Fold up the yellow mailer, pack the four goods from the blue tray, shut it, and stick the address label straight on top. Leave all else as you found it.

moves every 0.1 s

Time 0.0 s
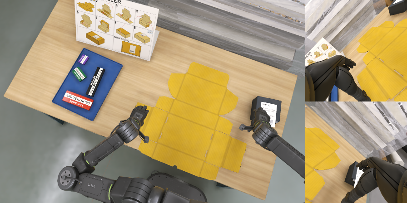C574 R613800318500600500540500592081t513490603i518589604m503590605r489590602l476588586e651743238 L489804319500600500460500408081t513510603i518411604m503410605r489410602l476412586e423784253

R500499499 L500499499
R500501499 L500501499
R500505499e500506500 L500505499e500506501
R500509499e500510500 L500509499e500509501
R500509499 L500508499e500509502
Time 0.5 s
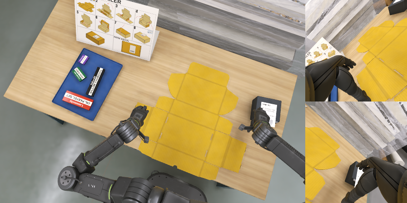C574 R613801318500600500540500592081t513490603i518589604m503590605r489590602l476588586e651745238 L489806319500600500460500408081t513510603i518411604m503410605r489410602l476412586e423785253

hold
hold
L500500498
R500499498
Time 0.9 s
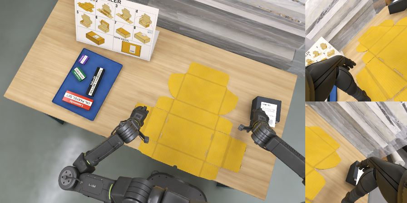C574 R613803318500600500540500592081t513490603i518589604m503590605r489590602l476588586e651746238 L489807319500600500460500408081t513510603i518411604m503410605r489410602l476412586e423786253

hold
hold
B498501500
B491508503
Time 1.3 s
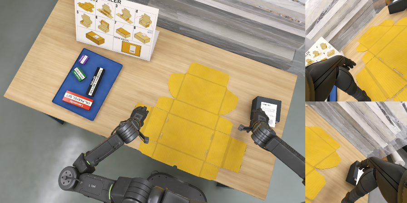C574 R612803318500600500540500592081t513490603i518589604m503590605r489590602l476588586e651746238 L489807318500600500460500408081t513510603i518411604m503410605r489410602l476412586e423786253

B480519506
B469528510
B463533511
B463533512
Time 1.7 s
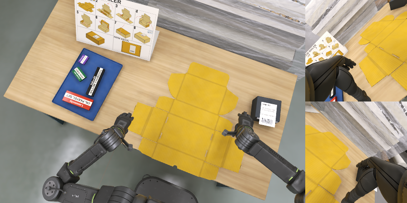C574 R592802313500600500537500593081t513490603i518589604m503590605r489590602l476588586e636746234 L469807309500600500463500407081t513510603i518411604m503410605r489410602l476412586e408787243

B469528509
B481517506
hold
hold
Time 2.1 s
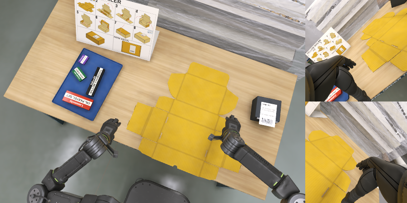C574 R582802310500600500536500593081t513490603i518589604m503590605r489590602l476588586e625746231 L459807304500600500464500407081t513510603i518411604m503410605r489410602l476412586e396786237

hold
hold
hold
hold
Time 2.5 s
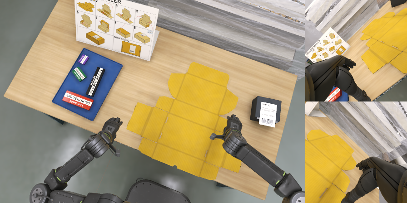C574 R583803310500600500536500593081t513490603i518589604m503590605r489590602l476588586e625746232 L459807305500600500464500407081t513510603i518411604m503410605r489410602l476412586e396786237

hold
hold
hold
hold
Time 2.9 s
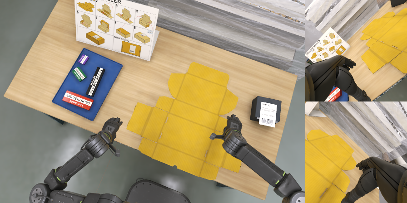C574 R583803310500600500536500593081t513490603i518589604m503590605r489590602l476588586e625746232 L460807305500600500464500407081t513510603i518411604m503410605r489410602l476412586e396786237

hold
hold
R497501498499501503500
R492504497498502508500
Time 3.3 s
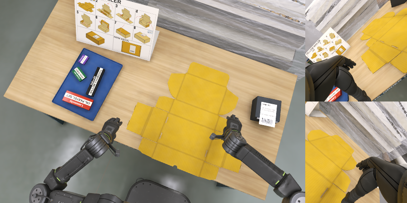C574 R583803310499600499536501593081t513490603i518589604m503590605r489590602l476588586e625746232 L460807305500600500464500407081t513510603i518411604m503410605r489410602l476412586e396786237

R484507495496504515500
R475508492494506523500
R465508491492510532500e501511499
R456505490490513541500e502513497
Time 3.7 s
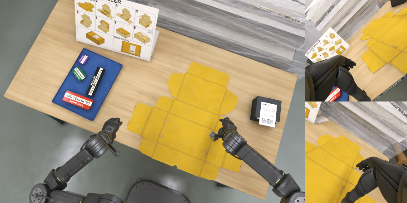C574 R573806308473596494541517590081t513490603i518589604m503590605r489590602l476588586e625749232 L460807305500600500464500407081t513510603i518411604m503410605r489410602l476412586e396786237

R449499490487518549500e500516499
R445491492484522556500e501519497
R444479496481527562500e501522496
R449466503477531568500e501526494
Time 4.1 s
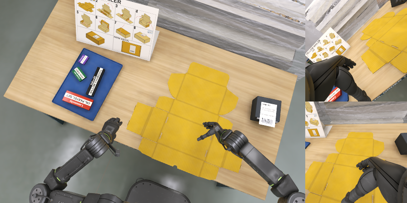C574 R554802306421561493538557573081t513490603i518589604m503590605r489590602l476588586e625754231 L460807305500600500464500407081t513510603i518411604m503410605r489410602l476412586e396786237

R459454511472536574500e501529492
R474445521468540578500e501530490
R495441532463544581500e500530490
R519443542459546584500e500531488
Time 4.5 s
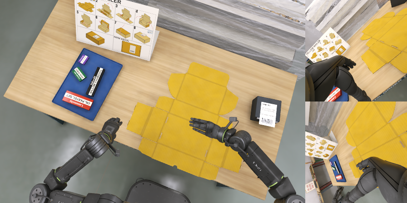C574 R545782314405484527495593536081t513490603i518589604m503590605r489590602l476588586e625763229 L460807305500600500464500407081t513510603i518411604m503410605r489410602l476412586e396786237

R545452549455548586500e500531486
R567469551451548587500e499532484
R585491547448547587500e498532483
R596516539447546588500e498531482
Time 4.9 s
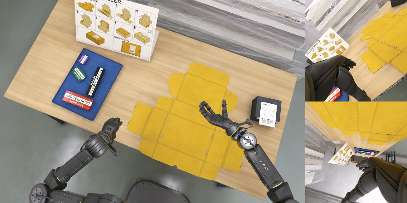C574 R567771332472452583424564512081t513490603i518589604m503590605r489590602l476588586e625772224 L460807305500600500464500407081t513510603i518411604m503410605r489410602l476412586e396786237

R599540528447544587500
R594560514447542585500
R583575500448540582500
R567581486451537578500e496524481
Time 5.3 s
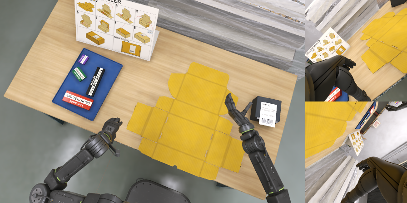C574 R599791338536514592407492537081t513490603i518589604m503590605r489590602l476588586e625780218 L460807305500600500464500407081t513510603i518411604m503410605r489410602l476412586e396787237

R550579479454535572500e494523485
R530567477457531563500e490522493
R511552480459524554500e488518502
R495537481462517545500e486516508
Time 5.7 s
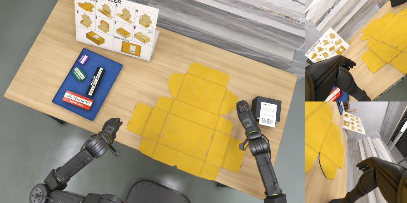C574 R609815330529576558443465575081t513490603i518589604m503590605r489590602l476588586e623787215 L460807305500600500464500407081t513510603i518411604m503410605r489410602l476412586e396786237

R483525482466509538500e486513511
R478516482472504532500e488511510
R476509483478500527500e490508509
R480504485483499521500e492506507
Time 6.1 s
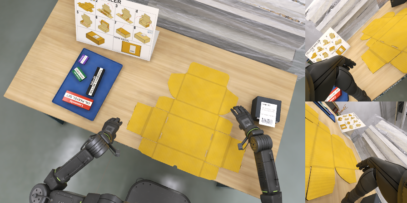C574 R601821324500595530459473587081t513490603i518589604m503590605r489590602l476588586e619791218 L460807305500600500464500407081t513510603i518411604m503410605r489410602l476412586e396786237

R485501489489498515500e494504505
R491500493493499508500e496503504
hold
R499499498499500501500
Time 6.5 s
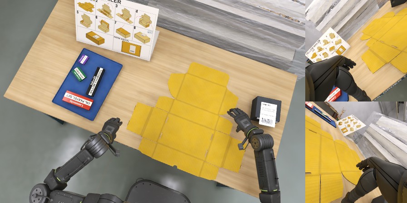C574 R598821322490597522460476589081t513490603i518589604m503590605r489590602l476588586e618792219 L460807305500600500464500407081t513510603i518411604m503410605r489410602l476412586e396786237

R500499499
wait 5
R500499498
hold
hold
hold
hold
L501501501500501499500
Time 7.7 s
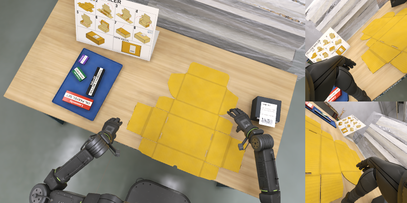C574 R598821321490597522460476589081t513490603i518589604m503590605r489590602l476588586e618792218 L460807305500600500464500407081t513510603i518411604m503410605r489410602l476412586e396786237

L503504506499502498500e504505505
L508509513498505496500e508511510
L514515521497508494500e513517516
L521520529497512492500e519523522
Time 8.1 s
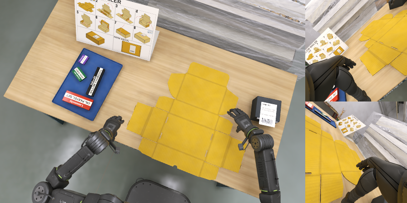C574 R598821321490597522460476589081t513490603i518589604m503590605r489590602l476588586e618792218 L462810308504600497460499408081t513510603i518411604m503410605r489410602l476412586e398789239

L530523536498516490500e526526530
L540525542500519488500e532526537
L550525546502522487500e537524544
L559523549504524488500e542519550
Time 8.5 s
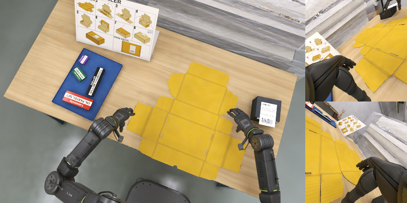C574 R598821321490597522460476589081t513490603i518589604m503590605r489590602l476588586e618792218 L473818321514599494443503418081t513510603i518411604m503410605r489410602l476412586e407797250

L566518550507525489500e545512555
L569512549510525492500e547504557
L568507548512524494500e547496556
L563501545514522497500e545489553
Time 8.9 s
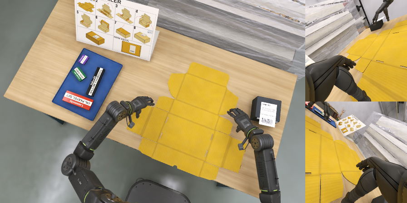C574 R598821322490597522460476589081t513490603i518589604m503590605r489590602l476588586e618792218 L494823337522597496424515437081t513510603i518411604m503410605r489410602l476412586e422799268

L555497541514519499500e541484547
L545494536514516501500e535482540
L535493529513512501500e528482532
L524493522510508501500e520485523
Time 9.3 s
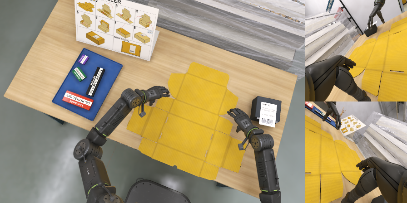C574 R598821321490597522460476589081t513490603i518589604m503590605r489590602l476588586e618792218 L510823350523597505413522455081t513510603i518411604m503410605r489410602l476412586e434794281

L514494514507505501500
hold
hold
R500499499
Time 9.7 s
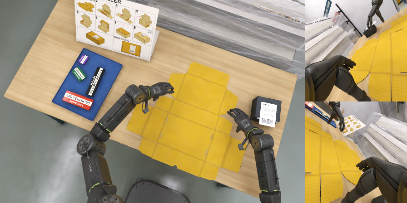C574 R598821321490597522460476589081t513490603i518589604m503590605r489590602l476588586e618792218 L514821354522597510411524461081t513510603i518411604m503410605r489410602l476412586e436792285

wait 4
L500499498
L500498497
hold
hold
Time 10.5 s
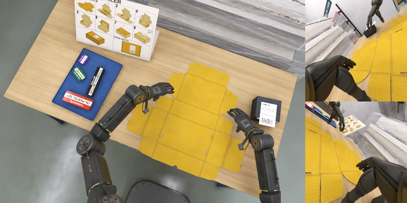C574 R598821321490597522460476589081t513490603i518589604m503590605r489590602l476588586e618792218 L514821353522597510411524461081t513510603i518411604m503410605r489410602l476412586e436792285

hold
R498518497 L498519497
R497536495 L497536496
R497545494 L497545496
R497541495 L499540496
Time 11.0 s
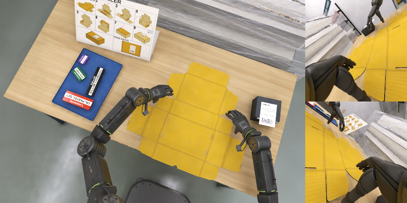C574 R597829321490597522460476589081t513490603i518589604m503590605r489590602l476588586e616795217 L513829353522597509411524461081t513510603i518411604m503410605r489410602l476412586e437795283

R494527495 L501527493
R492515495 L504515490
R495506494 L505506490
R499501495 L506501493
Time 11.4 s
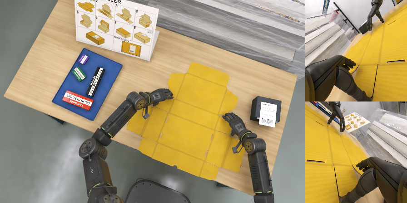C574 R595836319490597522460476589081t511490603i518589604m503590605r489590602l476588586e614798216 L514836351522597510411524461081t511511603i518411604m503410605r489410602l476412586e437797281

R501501496 L505501496
Rt502499500 Lt503500500
Lt504499501
Lt505497501
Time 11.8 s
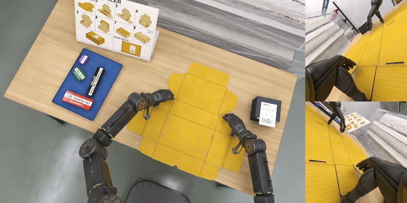C574 R596836319490597522460476589081t512491604i518589604m503590605r489590602l476588586e614798215 L515836350522597510411524461081t509513602i518411604m503410605r489410602l476412586e438798281

Rt502498499 Lt506497502
Rt502497499 Lt506496502
Lt506496502 B499500500
Rt503497499 B490500500
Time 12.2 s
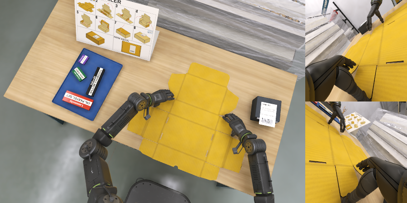C574 R596836319491597522460476589081t512491603i518589604m503590605r489590602l476588586e614798215 L515836350522597510411524461081t512512603i518411604m503410605r489410602l476412586e438798281

B475500500
Rt504496499 B460501500
Lt508499501 B453501501
R498501496501501501500t506496499 Lt508501500 B455501501
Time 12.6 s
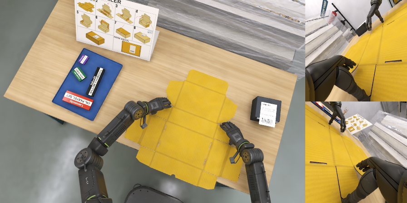C574 R591836305491597521460477589081t512488603i518589604m503590605r489590602l476588586e610798202 L510836336521597510411523461081t513508604i518411604m503410605r489410602l476412586e432797267

B466500500
Rt503500500 Lt503502499 B483500500
R502502504t503501500 Lt501501500
Rt503503501 Lt501501500
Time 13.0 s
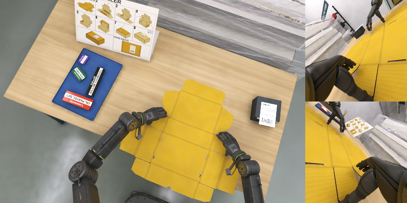C574 R587836296490597522461476589081t516485602i518589604m503590605r489590602l476588586e605798194 L506836327522597510411524461081t518511603i518411604m503410605r489410602l476412586e429798259

hold
Rt499506502 Lt496496501
Rt498508502 Lt495495502
Rt498508502 Lt493495502
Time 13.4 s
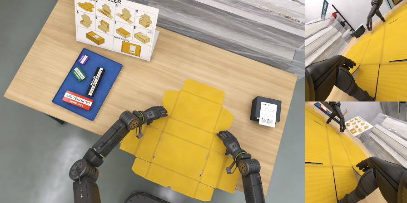C574 R587836297490597521461476589081t517487602i518589604m503590605r489590602l476588586e606798194 L507836328522597509411524460081t518513603i518411604m503410605r489410602l476412586e429798259

Rt498507502 Lt494495501
Rt498507502 Lt495495501
Rt497507501 Lt496496501
Rt496507501
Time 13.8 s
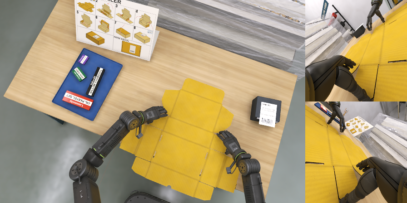C574 R587836297490597521461477589081t515490603i518589604m503590605r489590602l476588586e606798194 L507836328522597509411524460081t513510603i518411604m503410605r489410602l476412586e429798259

hold
Rt497503500
Rt497502500
R500500500500500500500t498501499 L500500500500500500500
R500500499 L500500499
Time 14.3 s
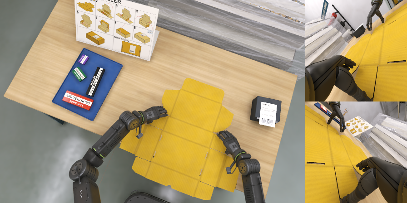C574 R587836297490597521461477589081t513493603i518589604m503590605r489590602l476588586e606798194 L507836328521597509411523460081t512511603i518411604m503410605r489410602l476412586e429798259

R498500496t498501500 L498500496
R496499492 L496500492
R494499489 L494500489
R494497488t501499500 L494498487t501499500
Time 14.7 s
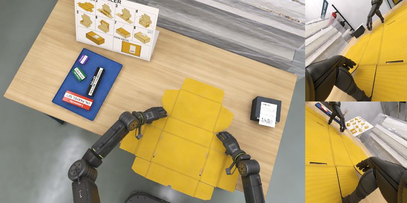C574 R586836296490597521461477589081t510494603i518589604m503590605r489590602l476588586e607798192 L506836327521597509411523460081t510507604i518411604m503410605r489410602l476412586e428798258

R496481490500501502500t502499500 L500488480500500501500t502501500
R499461494499501504500 L507477472499499502500t503502500
R504456497498502509500t501497501 L517477457497497505500t503502500
R509462498496503515500t501496501 L525486444496496506500t501502500
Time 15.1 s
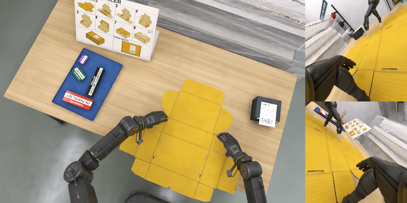C574 R586828293487597521463476590081t512492603i518589604m503590605r489590602l476588586e609796190 L507831319519598509411521459081t512509604i518411604m503410605r489410602l476412586e424797256

R512474497495505520500 L530496435496496508500
R513481498495505523500 L532501431496496508500
R513485498495505524500 L532502430495495508500
R513486498494505524500 L532502430495495508500
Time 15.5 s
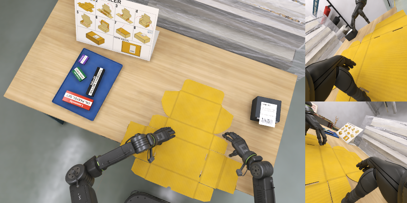C574 R589820293466592516473474593081t513490603i518589604m503590605r489590602l476588586e610794191 L517831298510599505412511454081t512510603i518411604m503410605r489410602l476412586e426802253

R513486497494506523500 L531502430495495508500e527518493
R513486497494506523500 L530502433496495508500e528510502
R513487497494506523500 L522502450e521503506
R513487498495505523500 L513501471498498503500
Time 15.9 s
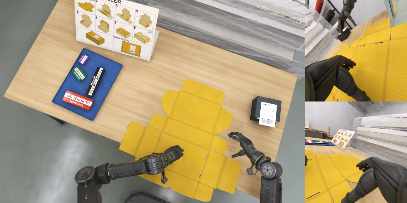C574 R593816292444582513486475596081t513490603i518589604m503590605r489590602l476588586e610794191 L526832277501600501414501449081t512510603i518411604m503410605r489410602l476412586e434806252

R512487498495505523500
R511487498495505523500
R511487497494506523500
R512487497494506523500
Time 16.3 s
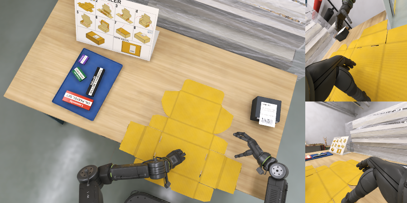C574 R596811292425565513498478598081t513490603i518589604m503590605r489590602l476588586e609795193 L528832274500600500414500448081t512510603i518411604m503410605r489410602l476412586e435806253

R512487497494505523500
R511487497494505523500
R511488497494505523500
R510488497495505523500
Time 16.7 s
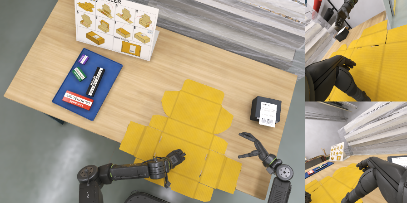C574 R600807291412545514508486599081t513490603i518589604m503590605r489590602l476588586e609795193 L528832274500600499414500448081t512510603i518411604m503410605r489410602l476412586e435806253

R508491498496504517500
L499499499
R501497499
hold
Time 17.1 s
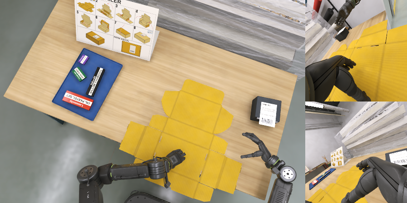C574 R602804291407532516514491599081t513490603i518589604m503590605r489590602l476588586e608795194 L528832274500600499414500448081t512510603i518411604m503410605r489410602l476412586e435806253

hold
hold
hold
R498499499
hold
hold
R498499499
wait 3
L500507499e499497503
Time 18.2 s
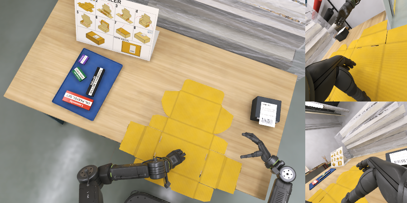C574 R601804291407532516514491599081t513490603i518589604m503590605r489590602l476588586e608796193 L528832274500600499414500448081t512510603i518411604m503410605r489410602l476412586e435806253

L501514498e498495504
L501521498e498497502
L501521498501499500500
L500515497508499497500
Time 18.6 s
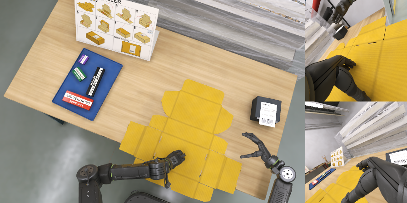C574 R601804291407532516514491599081t513490603i518589604m503590605r489590602l476588586e608796193 L528838274500600500415500448081t512510603i518411604m503411605r489410602l476412586e434805254

L499508496515500494500
L498505495521500492500e487514475
L498504494524500491500t501500500
L497505495525500491500
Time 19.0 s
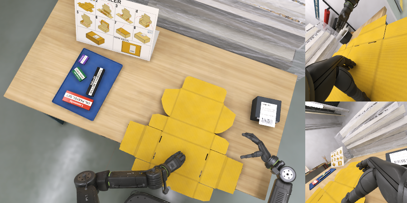C574 R601804290407532516514491599081t513490603i518589604m503590605r489590602l476588586e608795193 L528838273508597522416519450081t512512603i518411604m503411605r489410602l476412586e431808248

L497505495525500490500
L497506496526500490500
L497506496526500490500t502498501
L497507496526500491500m500499501
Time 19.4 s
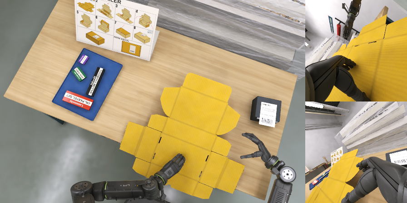C574 R601804290407532516514491599081t513490603i518589604m503590605r489590602l476588586e608795194 L528838272518586548419541458081t512512603i518411604m503410605r489410602l476412586e426813237

L497507497526500491500
L498507498526500491500
L498508499526500491500t503498501e497511464
L498508499525500491500e500510468
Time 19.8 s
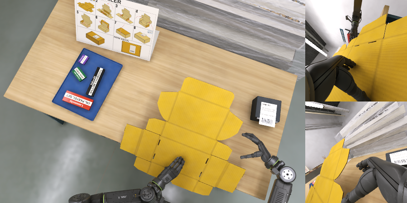C574 R601804290407532516514491599081t513490603i518589604m503590605r489590602l476588586e608795194 L528838271525567570424559472081t512511603i518411604m504410606r489410602l476412586e424817225

R497500502 L498508499524501491500t503497501
R483501508499498502500 L499508501518501493500m500501500
R466501514499495503500 L500506502
R453502519499493504500
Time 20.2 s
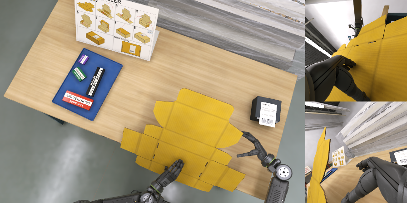C574 R595804292406530513511492599081t513490603i518589604m503590605r489590602l476588586e607796195 L527839270530551581428568484081t511510603i518411604m502408605r489410602l476412586e424819218

R447502522499492504500e484504521 Lm501503501
R446502522498492505500 Lt504498501
R446501522498492505500 Lm502504501
R446502522498492505500 Lt505498500
